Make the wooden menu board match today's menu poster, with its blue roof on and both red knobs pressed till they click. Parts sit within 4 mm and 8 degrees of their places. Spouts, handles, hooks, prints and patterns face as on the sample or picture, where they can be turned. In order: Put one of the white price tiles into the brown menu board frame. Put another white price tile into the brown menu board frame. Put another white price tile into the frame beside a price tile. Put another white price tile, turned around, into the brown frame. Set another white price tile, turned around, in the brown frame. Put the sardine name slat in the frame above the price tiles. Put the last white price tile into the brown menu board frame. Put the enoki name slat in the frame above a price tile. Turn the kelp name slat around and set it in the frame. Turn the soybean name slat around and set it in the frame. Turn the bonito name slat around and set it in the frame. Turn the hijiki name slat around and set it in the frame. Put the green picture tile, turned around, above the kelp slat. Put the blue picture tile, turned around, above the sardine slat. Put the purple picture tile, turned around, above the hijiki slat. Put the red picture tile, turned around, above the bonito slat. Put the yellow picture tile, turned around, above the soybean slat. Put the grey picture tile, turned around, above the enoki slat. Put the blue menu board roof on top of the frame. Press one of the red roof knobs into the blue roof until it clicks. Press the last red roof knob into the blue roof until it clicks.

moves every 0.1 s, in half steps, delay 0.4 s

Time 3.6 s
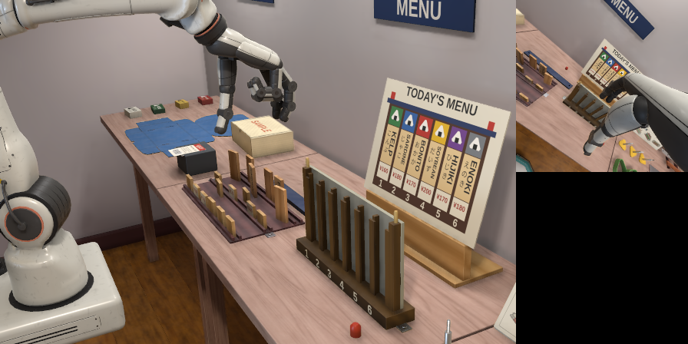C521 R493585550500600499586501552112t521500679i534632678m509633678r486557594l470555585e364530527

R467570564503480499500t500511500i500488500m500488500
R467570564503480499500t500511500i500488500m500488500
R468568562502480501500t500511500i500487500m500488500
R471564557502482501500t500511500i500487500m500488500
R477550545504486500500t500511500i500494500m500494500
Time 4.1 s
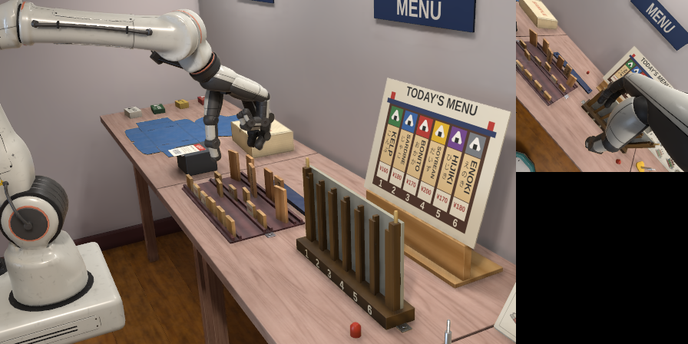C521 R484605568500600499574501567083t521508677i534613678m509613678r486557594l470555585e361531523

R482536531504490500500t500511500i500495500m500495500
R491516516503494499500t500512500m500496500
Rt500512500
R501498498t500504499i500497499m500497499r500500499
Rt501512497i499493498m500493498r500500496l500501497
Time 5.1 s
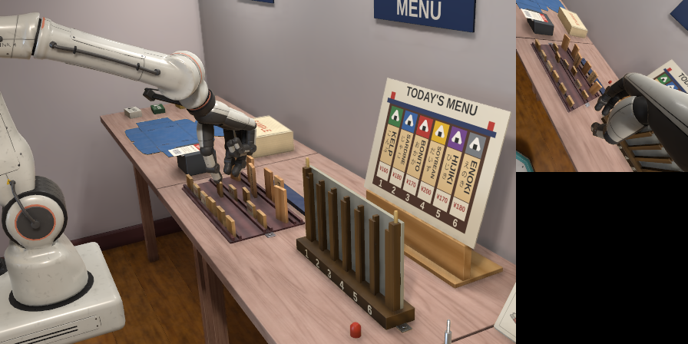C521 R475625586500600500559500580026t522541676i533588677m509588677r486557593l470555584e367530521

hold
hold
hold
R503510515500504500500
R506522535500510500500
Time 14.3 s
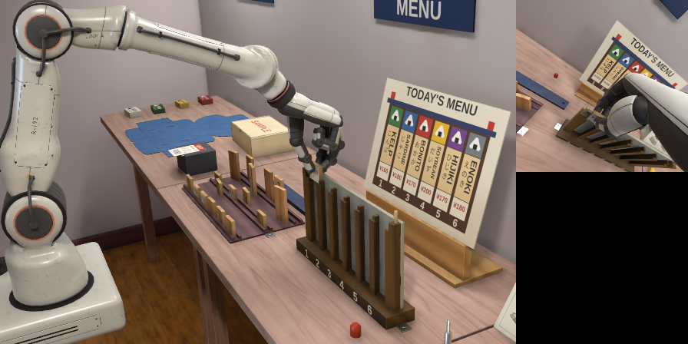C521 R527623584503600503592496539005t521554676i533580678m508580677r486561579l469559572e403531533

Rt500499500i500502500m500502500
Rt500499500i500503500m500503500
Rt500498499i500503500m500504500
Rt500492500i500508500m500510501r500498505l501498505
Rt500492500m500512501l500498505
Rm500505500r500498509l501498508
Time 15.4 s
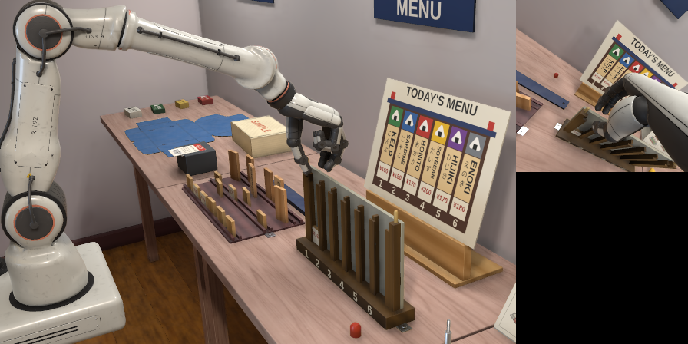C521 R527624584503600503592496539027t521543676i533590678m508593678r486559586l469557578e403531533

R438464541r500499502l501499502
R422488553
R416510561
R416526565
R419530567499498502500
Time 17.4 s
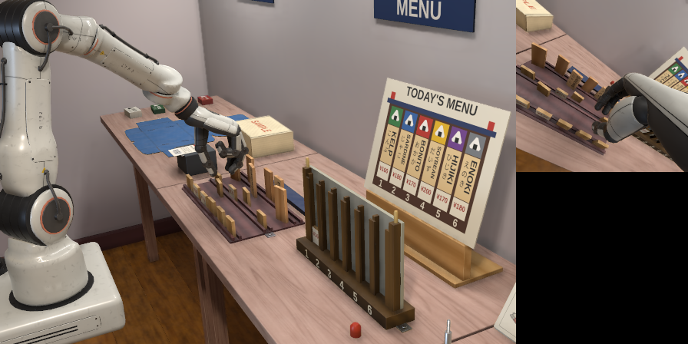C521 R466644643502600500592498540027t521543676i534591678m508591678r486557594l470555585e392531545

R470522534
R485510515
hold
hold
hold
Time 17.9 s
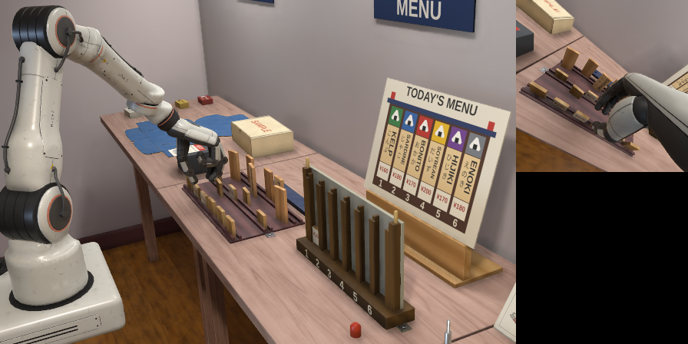C521 R450656661501600500591499540027t521543676i534591678m508591678r486557594l470555585e394536560

hold
hold
hold
R502496497
hold
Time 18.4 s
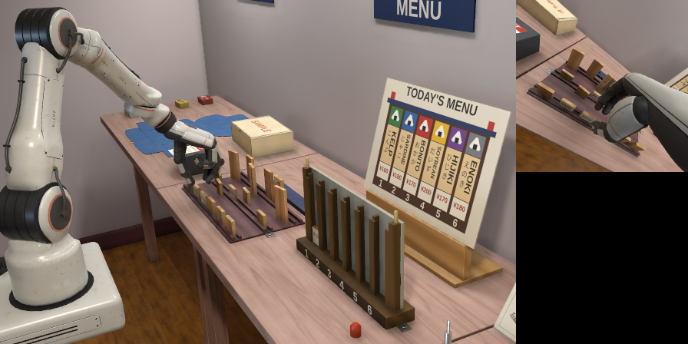C521 R448657664501600501591499541027t521543676i534591678m508591678r486557594l470555585e394536562

hold
R500502500i500499500
R504516509
R506532517t501504499i499497499m500498499r500500498l500500499
R509542517t500501500i500498500m501499500r500501500l501500500
R506542510t500502500
R502538505t501506498i500497499m500498499r500501498l500501498
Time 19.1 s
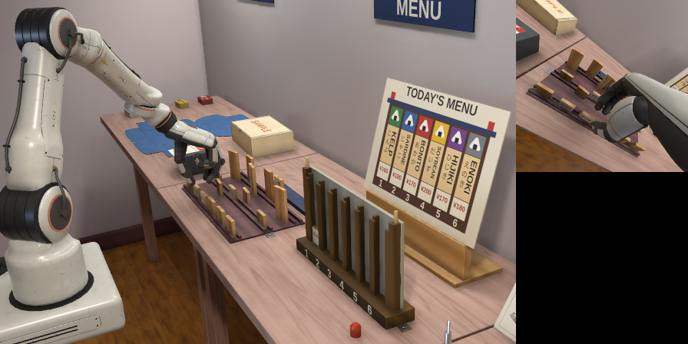C521 R448657664501600501591499541027t521543676i534591678m508591678r486557594l470555585e394536562

R500534500t500500501i500498500m500499501r500499500l500500501
R499520497t500501501i500496500m500497501r500499501l500500501
R499508497m500497501
Rt500504500i500495500m500495500
Rt500505500i500496500m500494500
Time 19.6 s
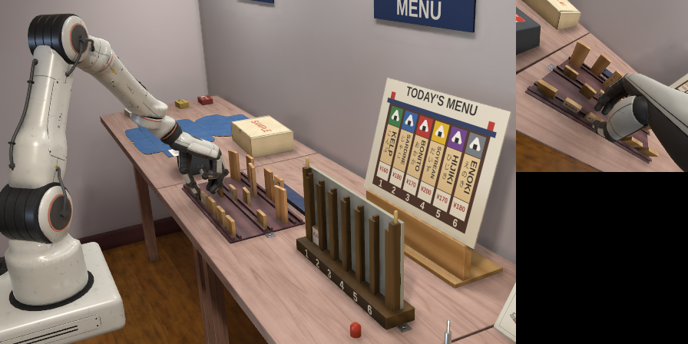C521 R450668668500600500591500541021t522546676i534588678m509590677r486558593l470556584e396541570

R501498498i500495500m500494500
Rt500504500i500495500m500494500
R499494497t499500500i500497500m500494500
R499478497t500503499m500498499
R500454496t501509497i499497498m500498498r500501497l500500498
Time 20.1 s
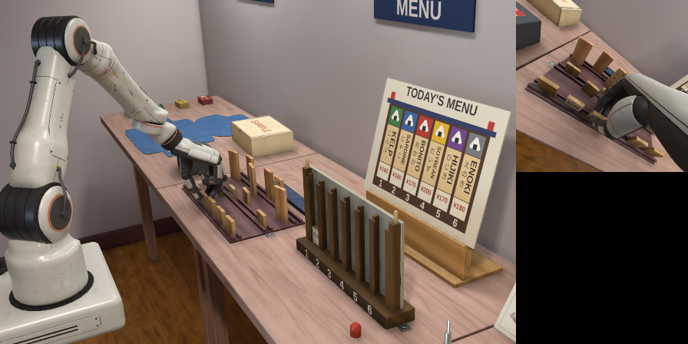C521 R450671668501600501591499541012t522550677i534581678m509584678r486557594l470556585e397542572

R506428490t501515495i498494497m499496497r500500496l501500496
R513412480t501516495i498493497m499494497r500500496l501501496
R528412463m499493497r500500496l501501496
R538422448t502514496r500500496l501501496
R550438434r499500496
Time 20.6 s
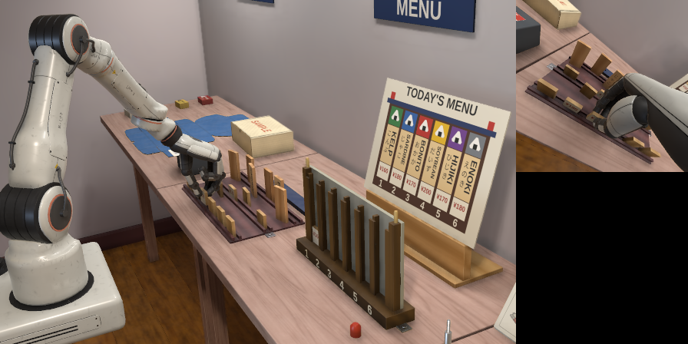C521 R450667667501600501591499541007t522551677i534579678m509579678r486557593l470556584e396540569

R555452426r499501496l500501497
R559458423r500501496l500501497
R559460423
R560458421498502499500r500501497l500501497
R557460422
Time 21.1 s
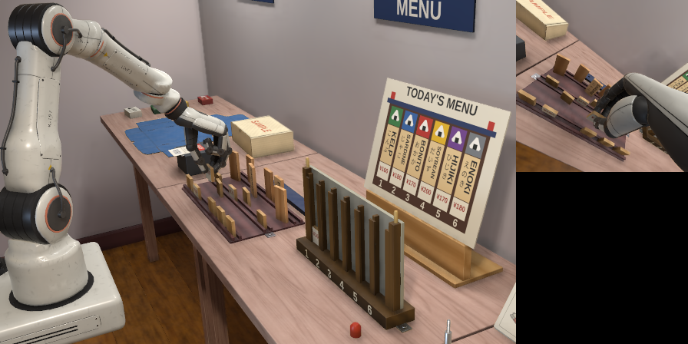C521 R459646657501600501591499541005t521553676i534579678m509579678r486557586l470557578e394533553

R557458422r499502498
R560460421
R559458423
R559460423r500502499
R560460421
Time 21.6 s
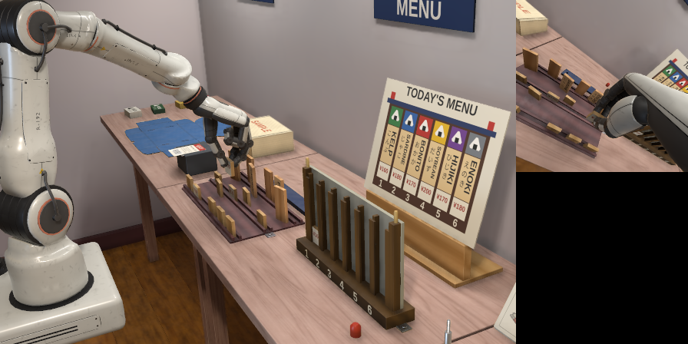C521 R475635636501600501592499540005t521553676i534579678m509579678r486558581l469559573e391530539

R558466420
R557468418499502497500
R557472418
R557476415
R558482413
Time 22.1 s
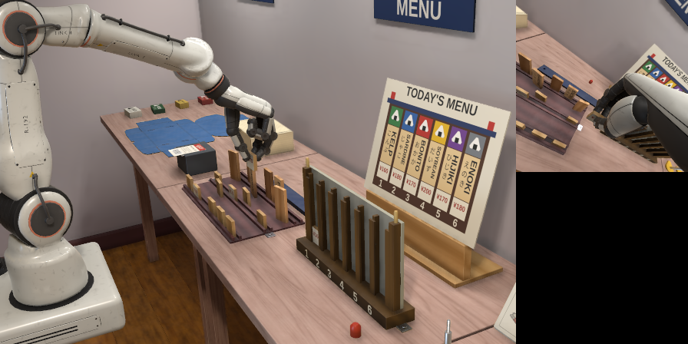C521 R491624615501600501592499540005t521553676i534579678m509579678r486561580l469559573e388529532

R556486412
R556488412
R554492411
R552496410
R551500409
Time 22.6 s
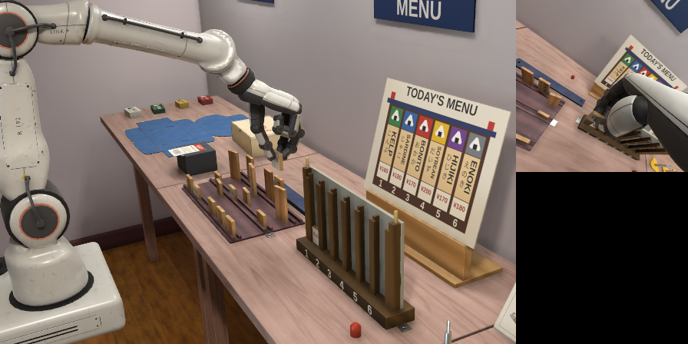C521 R507617592501600501592499539005t521553676i534579678m509579678r486561580l469559573e388529529

R553500408
R552500410
R552500410499502497500
R552498410
R551500412
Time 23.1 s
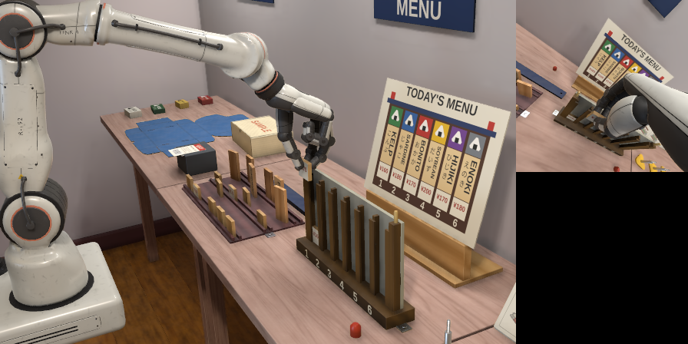C521 R522616568501600500592499540005t521553676i534579678m509579678r486561580l469559573e394529529

R552502419
R551506433
R547508453
R538508473
R520504488
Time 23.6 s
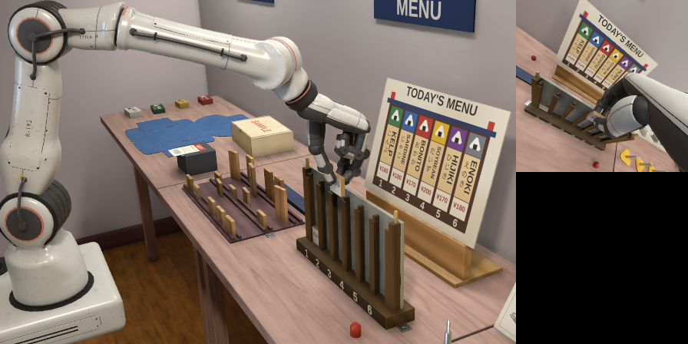C521 R537616543502600501592498539005t521553676i534579678m509579678r486561580l469559573e406532527

hold
hold
hold
hold
hold
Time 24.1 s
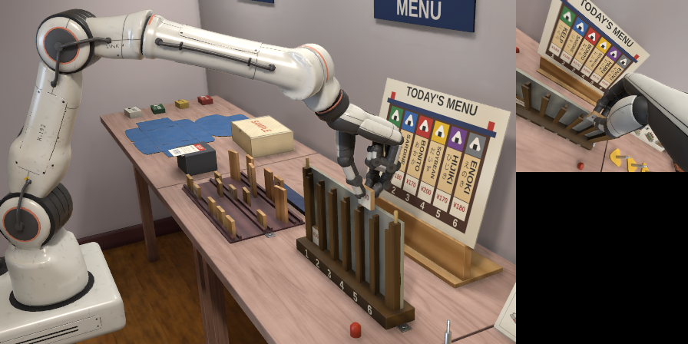C521 R549619532501600500592499539005t521553676i534579678m509579678r486561580l469559573e418536524

R496498503
hold
hold
R497498501
hold
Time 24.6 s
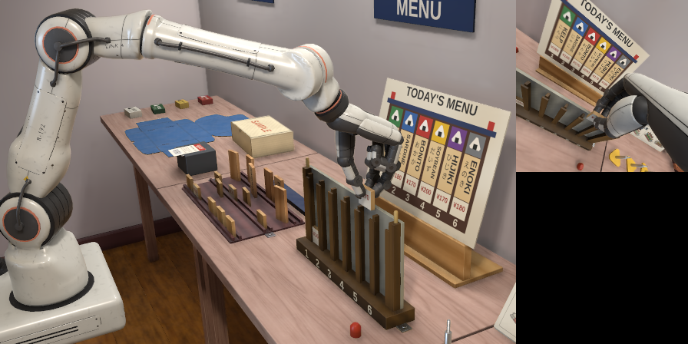C521 R548618532502600500592498539005t521553676i534579678m509579678r486561580l469559573e417535524

hold
R502500501
R503504502
R503506504
R501508503
R498512499
R498516499
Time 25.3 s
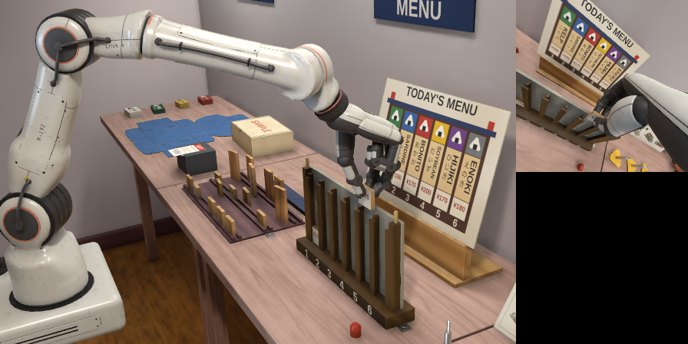C521 R549619532502600500592498539005t521553676i534579678m509579678r486561580l469559573e418536524

R498514499
R497510501
hold
hold
R498498499
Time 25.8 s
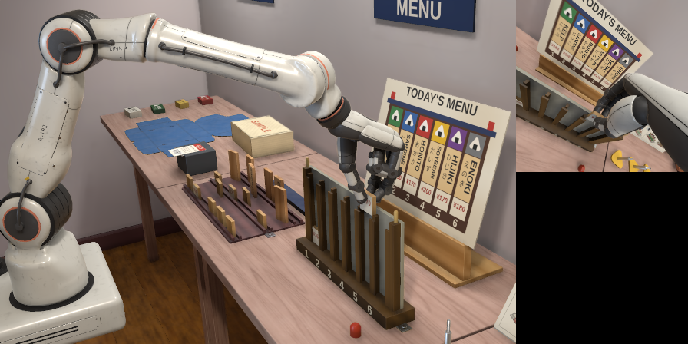C521 R549622533502600500592498539005t521553676i534579678m509579678r486561580l469559573e419536524

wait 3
Rt500507498i499496499m500496498
R497500501t500499500i500499500m500499500
Ri500501500m500501500
Rt500499500i500502500m500502500
Rt500499500i500503500m500503500
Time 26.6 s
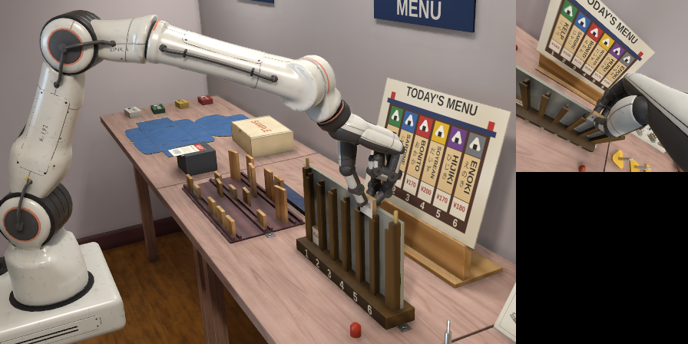C521 R549624533502600500592498539005t521553676i534579678m509579678r486561580l469559573e419536524

Rt500498500i500503500m500504501
Rt500492500i500508500m500512501r500498505l500500503
Ri500508500m500513501l500499505
Rm500510500r500496506l501496506
Rm500501500r500498507l501498506
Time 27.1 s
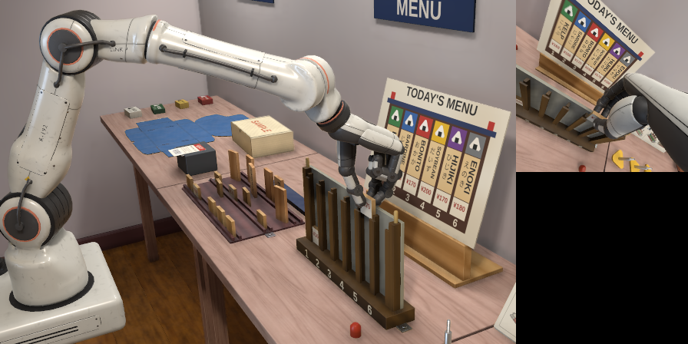C521 R549624533502600500592498539010t521550677i534582678m509581677r486561580l469559573e419536524

R497496498i500501500m500498500r500499506l500501504
R495480502r500501505l500501504
R490462506r500500503
R468462528r500500502
R439480551l501499501
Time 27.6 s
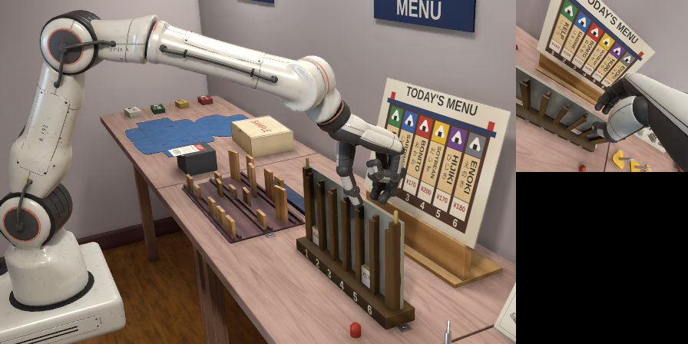C521 R549624533502600500592498539028t521542677i534590678m509593678r486557589l469556581e419536524

R424494567499500502500
R419500572
R420504570r500500501
R419504572
R420504574
